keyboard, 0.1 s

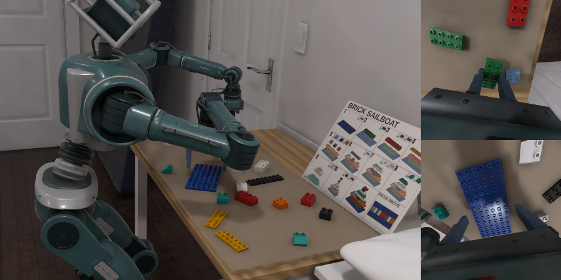R 20 591 1443, 0 100 1, 99 0 -15, 105. L 108 585 1827, 1 100 0, -11 0 99, 31. Base. Camera 650, 2 33 94, 100 -5 0

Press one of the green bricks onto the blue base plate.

R> d16 r5 s7 e1 x35 L> a4 r4 s17 q3 x10
